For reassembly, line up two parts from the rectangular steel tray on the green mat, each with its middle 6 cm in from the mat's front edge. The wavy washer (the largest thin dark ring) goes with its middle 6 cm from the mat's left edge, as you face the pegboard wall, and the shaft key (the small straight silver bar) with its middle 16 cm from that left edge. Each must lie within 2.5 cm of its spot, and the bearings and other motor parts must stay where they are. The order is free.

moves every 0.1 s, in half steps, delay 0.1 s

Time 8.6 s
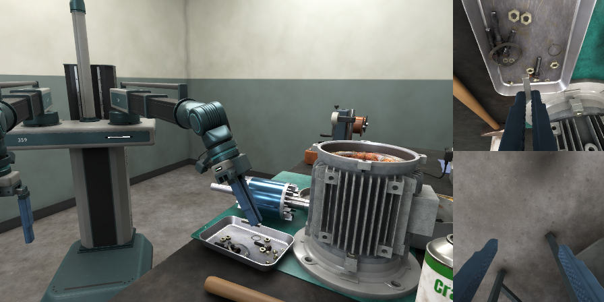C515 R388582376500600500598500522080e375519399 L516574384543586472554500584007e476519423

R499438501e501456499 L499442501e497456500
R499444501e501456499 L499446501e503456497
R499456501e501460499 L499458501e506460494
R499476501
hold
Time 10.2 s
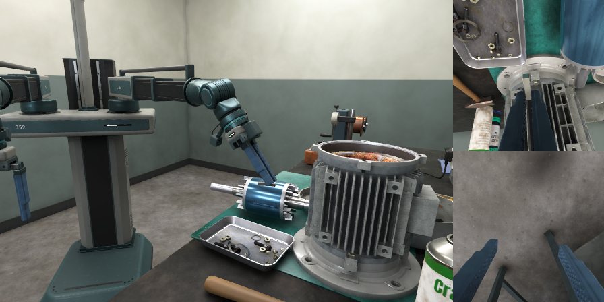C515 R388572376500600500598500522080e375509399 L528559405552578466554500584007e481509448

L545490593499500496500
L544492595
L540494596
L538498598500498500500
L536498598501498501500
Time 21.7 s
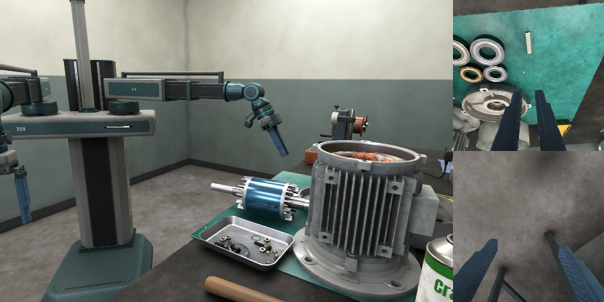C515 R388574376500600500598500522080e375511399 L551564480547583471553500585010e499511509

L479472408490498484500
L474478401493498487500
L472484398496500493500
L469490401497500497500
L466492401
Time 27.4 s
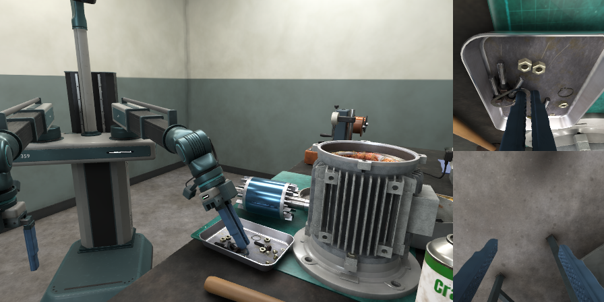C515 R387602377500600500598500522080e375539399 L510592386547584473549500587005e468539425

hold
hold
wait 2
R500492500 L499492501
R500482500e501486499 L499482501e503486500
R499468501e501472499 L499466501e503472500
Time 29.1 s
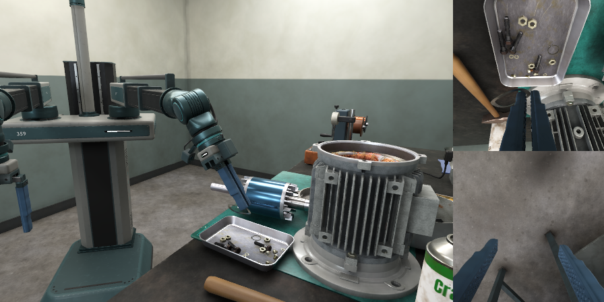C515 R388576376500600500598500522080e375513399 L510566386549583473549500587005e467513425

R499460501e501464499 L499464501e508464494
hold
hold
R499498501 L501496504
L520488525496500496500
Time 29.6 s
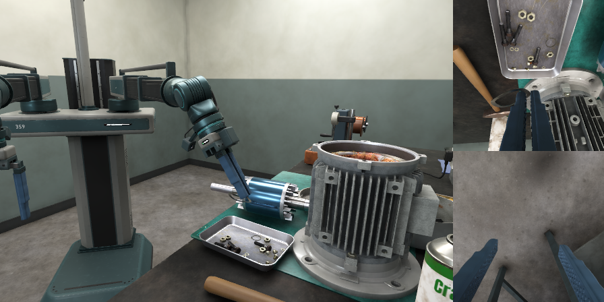C515 R388572376500600500598500522080e375509399 L510562387547584473549500587005e468509425

L543482548494500492500
L558480569494500489500
L567480581494500489500
L568482588494500492500
L567484589496500493500
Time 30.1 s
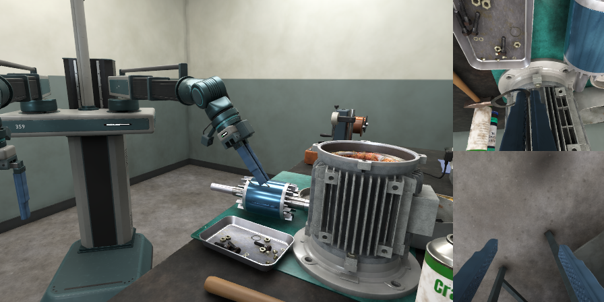C515 R388572377500600500598500522080e375509399 L525558404554579469549500587005e477509444

L564488589497500494500
L562490593
L558494595
L557494596
L552494597
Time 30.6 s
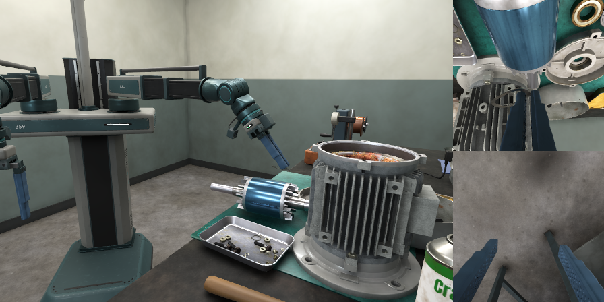C515 R388572377500600500598500522080e375509399 L541557428555577468549500587005e489509466

L550494598
L547496600
L545496602
L541498603501500501500
L540500605
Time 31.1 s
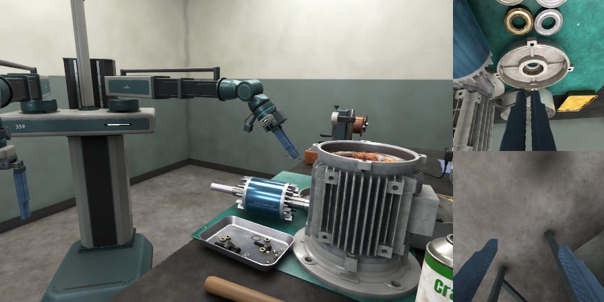C515 R388572377500600500598500522080e375509399 L554557455555577468550500587005e499509489

L534502605503500503500
L531502605504498504500
L528504607503498506500
L527506609504500507500
L523508610504500507500
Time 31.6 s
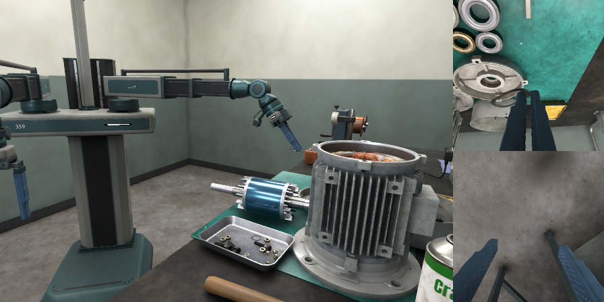C515 R388572377500600500598500522080e375509399 L563559483552580470549500587005e508509512

L519508609506500508500
L514508605506500508500
L510506595504500507500
L507504578504498507500
L504502558
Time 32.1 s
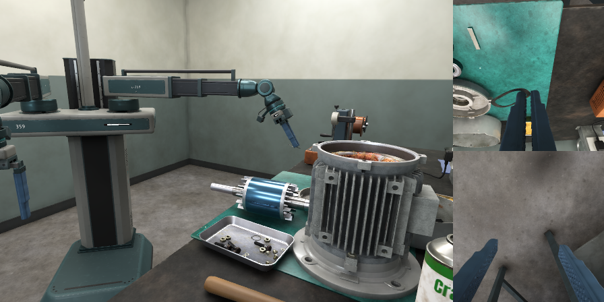C515 R388572377500600500598500522080e375509399 L566562508546585473549501587005e514509532

L500500531503500503500
L497498511
hold
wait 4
L496494501
hold
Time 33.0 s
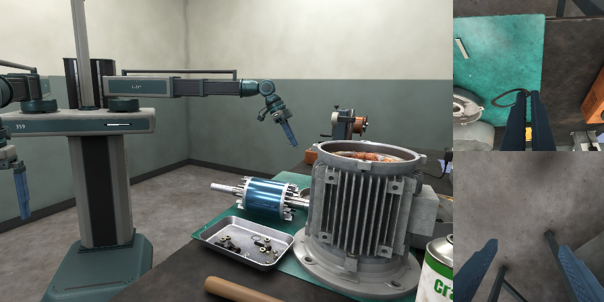C515 R388572377500600500598500522080e375509399 L567563512545586475549500587005e515509534

hold
hold
R499500501 L497498503
R499508501e500512500 L497506503e499512501
R499522501e500526500 L497520503e499526501
R497538500e500538500 L497536500e501538499
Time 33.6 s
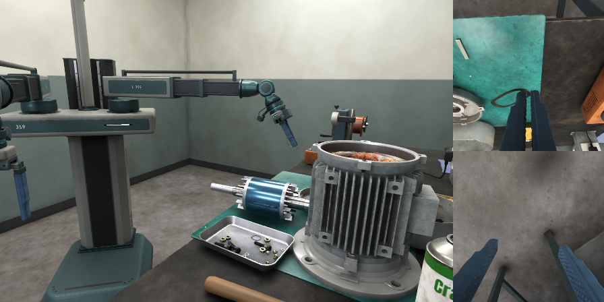C515 R388573376500600500598500522080e375511399 L567564512545586475549500587005e515511534

R497550500e500544500 L497550500e506544497
R497558503e500546500 L499556501e508546497
R497556503e500546500 L499552501e504546499
R499556501e500544500 L497550503e503544500
R497556500e500544500 L496548501e500544500
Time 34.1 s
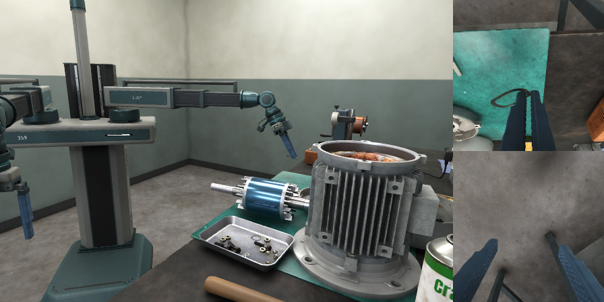C515 R388585377500600500598500522080e375524399 L567577512543587475549500587005e516524534

R499554501e500544500 L499548501e499544501
R497554503e500544500 L499548501e500544500
R499554501e500544500 L499548501e500544500
R499548501e500546500 L497540503e494546503
R499534501e500536500 L499528501e493536504
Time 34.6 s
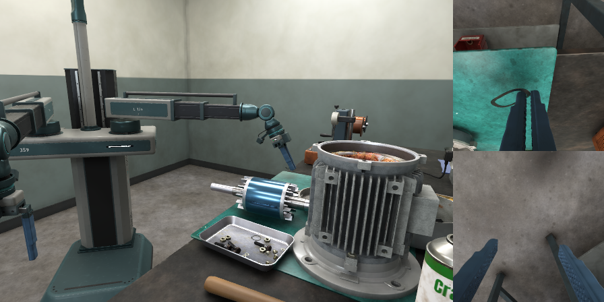C515 R388598376500600500598500522080e375536399 L567589512543587475549500587005e515536534

hold
hold
hold
hold
L497496500500500500531
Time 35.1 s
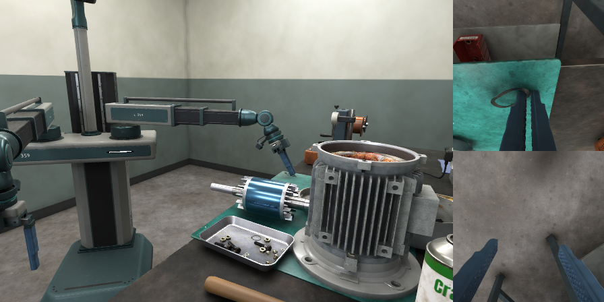C515 R388601377500600500598500522080e375538399 L567592512545586475549500587005e515538534

hold
hold
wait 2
L497496500
hold
hold
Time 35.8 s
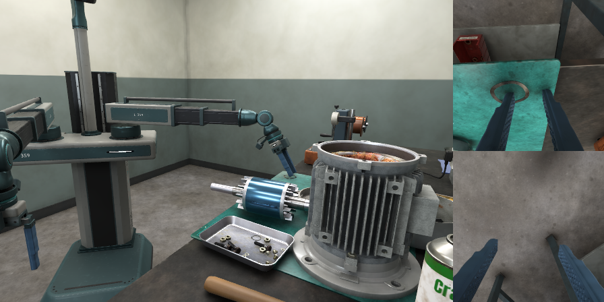C515 R388601377500600500598500522080e376538399 L566592512545586475549500587036e515538535

R497496500
R497488500e500490500 L499486501e500490500
R499472501e500476500 L499470501e500476500
R499456501e500462500 L499454501e499462501
R499444501e500454500 L499442501e494454503
R499438501e500454500 L499436501e493454504
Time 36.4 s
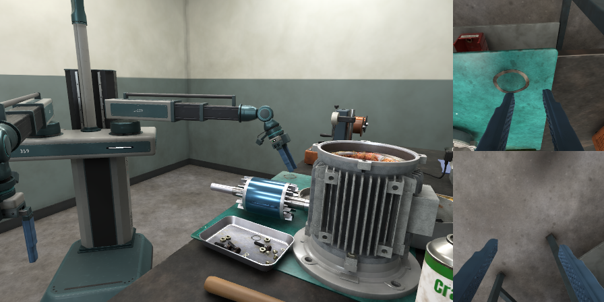C515 R388594376500600500598500522080e375531399 L567585512545585474549500587036e514531534

R497438503e500454500 L497438503e492454506
R497438503e500454500 L497440503e497454503
R497440500e500456500 L499442501e499456501
R497438500e500456500 L499442501e499456501
R499444501e500456500 L497448500e501456499
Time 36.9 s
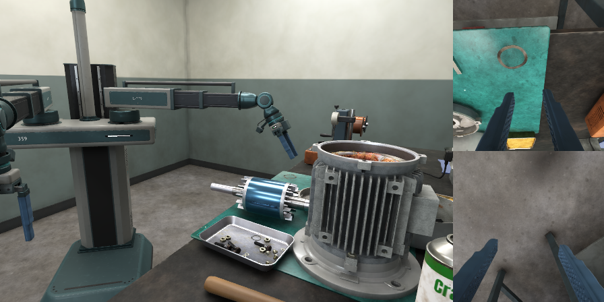C515 R388581376500600500598500522080e375518399 L567572512546585474549500587036e514518535

R497456503e500460500 L496460501e506460497
L499478501e504478499
R499492501 L499492501
hold
hold
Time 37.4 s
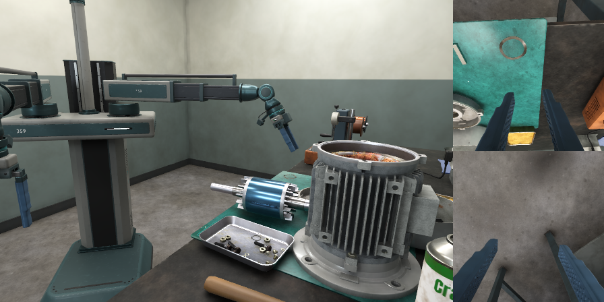C515 R388576376500600500598500522080e376513399 L567567512545586475549500587036e515513534

hold
hold
hold
hold
hold
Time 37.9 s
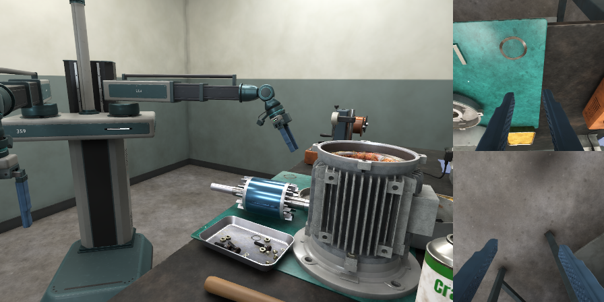C515 R388576376500600500598500522080e376513399 L567567512545586474549500587036e515513534

hold
hold
hold
hold
hold
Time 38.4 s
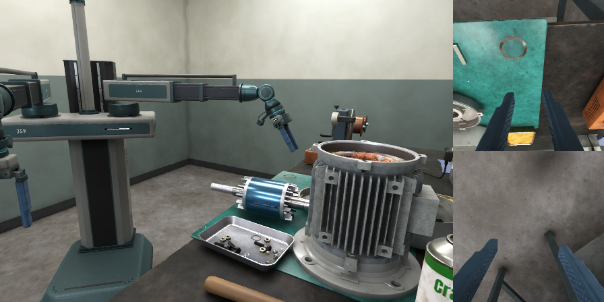C515 R388576376500600500598500522080e376513399 L567567512545586474549500587036e515513534

done
